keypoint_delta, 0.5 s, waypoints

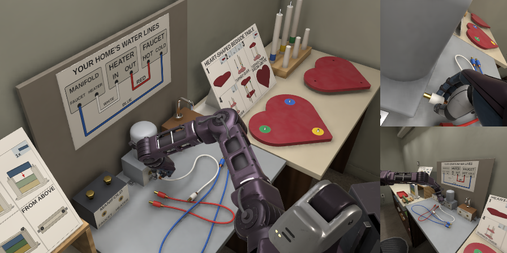R -104 1004 912, -25 97 -1, 74 20 65, 12, tips 12 27 104, 20 51 105, 5 52 104, -8 36 47, -18 35 42. Base. Camera 1056, 0 65 76, 100 0 0

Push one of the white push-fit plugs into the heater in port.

R494500504509502507492497492t505517493i498489496m500493497r500500500l500500500 B500500500
